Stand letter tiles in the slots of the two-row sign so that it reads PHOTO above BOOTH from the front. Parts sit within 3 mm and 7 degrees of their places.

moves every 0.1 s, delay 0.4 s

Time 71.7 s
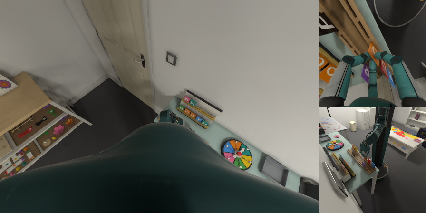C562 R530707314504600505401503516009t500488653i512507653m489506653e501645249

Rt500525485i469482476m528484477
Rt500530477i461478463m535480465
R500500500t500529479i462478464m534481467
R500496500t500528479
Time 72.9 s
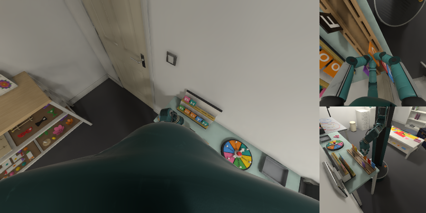C562 R531698315504600505401503516000t500494651i510506653m495503651e501645252

R544477529499500500500
R543476529499500501500
R543477530499500501500
R542480530
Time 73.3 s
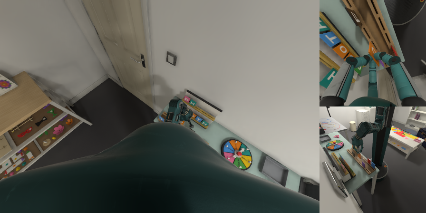C562 R545688324503600504401502516000t500494651i510506653m495503651e506643263

R539485530499500500500
R533490528
R525495524
R517499518
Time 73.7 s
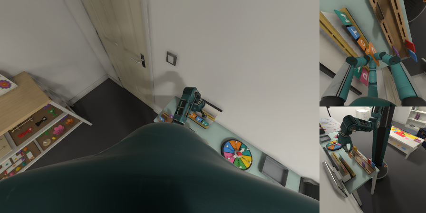C562 R565677338501600502401501516000t500494651i510506653m495503651e520634284

R511500511
R506501506
R502503502
R500504501
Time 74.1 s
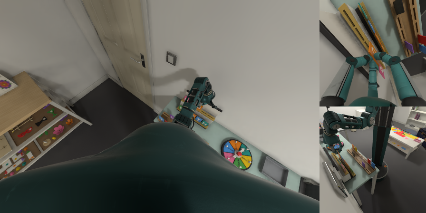C562 R577674348500600500401500516000t500494651i510506653m495503651e527626293

R500503500
R500502500
hold
hold
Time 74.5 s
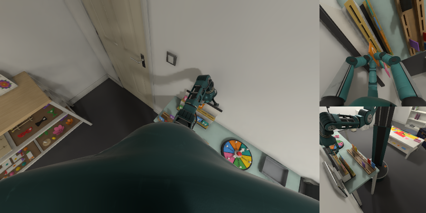C562 R580675351501600501401501516000t500494651i510506653m495503651e530623297

hold
R499506500
R499512500500500501500
R500513500
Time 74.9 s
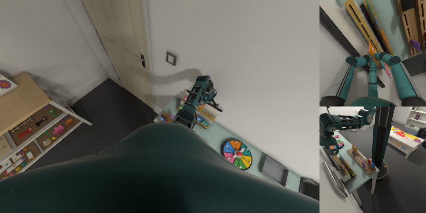C562 R580676351501600501401501516000t500494651i510506653m495503651e530623297

R501509500
R500507500
R500506500
R499507499
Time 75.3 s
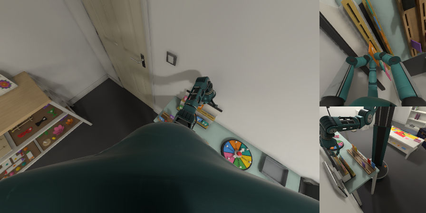C562 R580680351500600501401500516000t500494651i510506653m495503651e530623297

R500507500
R500507500
R500505500
hold
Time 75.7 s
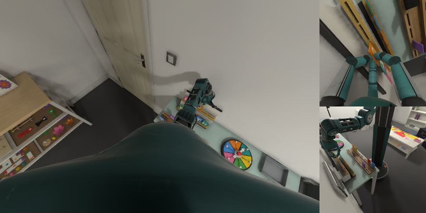C562 R580683351500600501401500516000t500494651i510506653m495503651e530623296

hold
R500500500
hold
Rt500527480i463478466m532481469
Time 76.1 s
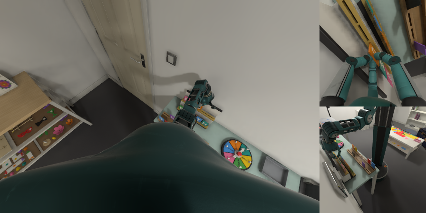C562 R580685351500600501401500516000t500494651i510506653m495503651e530623297

Rt500519486i470483476m525486479
Rt500503496i488493492m507496494
Rt500492501i502501499m493504501
Rt500491502i504502500m492505502
Rt500492502i504502499m491505502
Rt500495501m493504502
Rt500499500i501501500m498501500
R500499500
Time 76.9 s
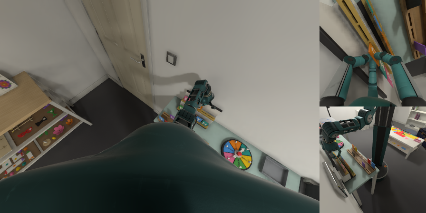C562 R580685351500600501401500516005t500490651i512507653m492505651e530623297

R500493500
R500487501t500497500i502501500m498501500
R498482500t500496500i503502500
R494482500
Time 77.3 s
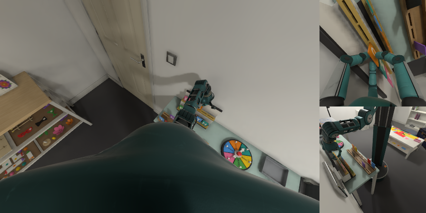C562 R580685351500600501401500516017t500484653i514508652m485509652e530623297

R481490496
R467500493
R455508490500500499500
R448513488
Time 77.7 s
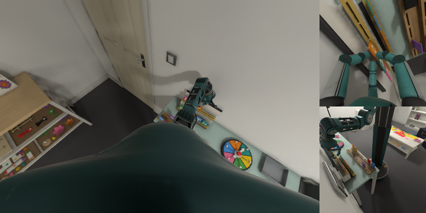C562 R580679351500600501401500516021t500481653i516509652m484509652e529623296

R445516487501500499500
R445516487
R445517487501500500500
R446517488
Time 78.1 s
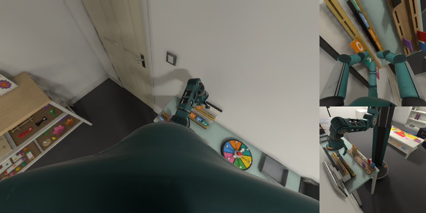C562 R565679348501600501401501516023t500480653i517510653m483510653e522629292

R445517488501500500500
R445516488
R446516487501500499500
R449515488
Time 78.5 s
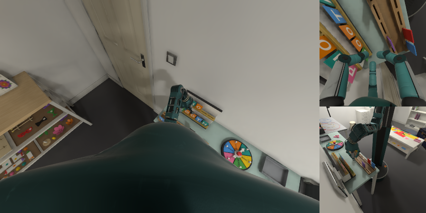C562 R539687342503600503401502516023t500480653i517510653m483510653e507638279

R456514490
R465511492
R476508495
R485505497
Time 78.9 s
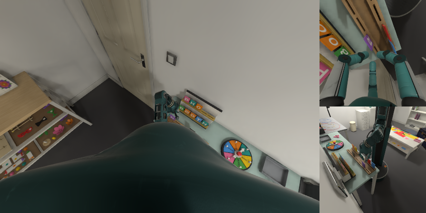C562 R519693338505600505401504516023t500480653i517510653m483510653e501641273

R493504499
R498504499
R500503500
hold
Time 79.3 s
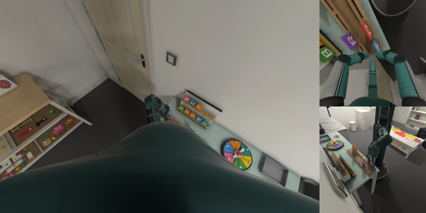C562 R505697335504600505401504516023t500480653i517510653m483510653e497642270

hold
hold
R500504500
R500509500
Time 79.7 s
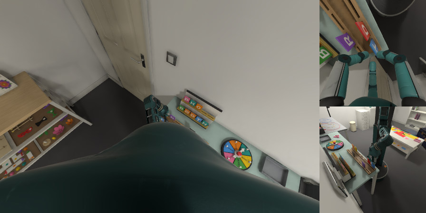C562 R505699334504600505401503516023t500480653i517510653m483510653e497642270

R500515500
R500518500
R500516500
R500511500
R500506499
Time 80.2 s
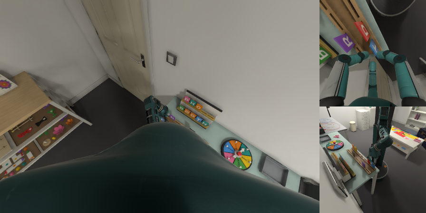C562 R505702334504600504401503516023t500480653i517510653m483510653e497642270

hold
hold
Rt500503500i497499500m503499500
Rt500505500i496497500m504497500
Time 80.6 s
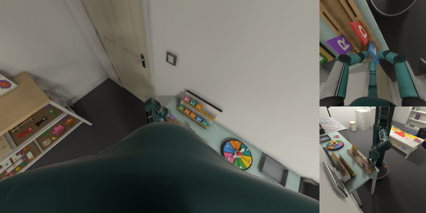C562 R505707334504600504401503516023t500480653i517510653m483510653e496642270

Rt500505500
Rt500505500i495497500m505497500
Rt500505500i495497500m505497500
Rt500505500i495497500m505497500
Rt500505500i495497500m505497500
